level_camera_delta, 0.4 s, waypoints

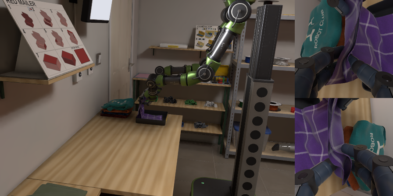R 0 534 1922, -70 64 -31, -70 -71 11, 0, tips 0 -5 147, 12 5 148, -12 5 147. L -15 535 1832, -50 59 64, 70 71 -11, 0, tips 0 6 146, 12 -4 147, -12 -4 148. Base. Camera 678, 1 27 96, 100 -4 0

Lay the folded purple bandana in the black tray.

R567551490498500485500t500526485i500480489m500480490 L575552488498500486500t500476486i500518491m500521489 B500500500
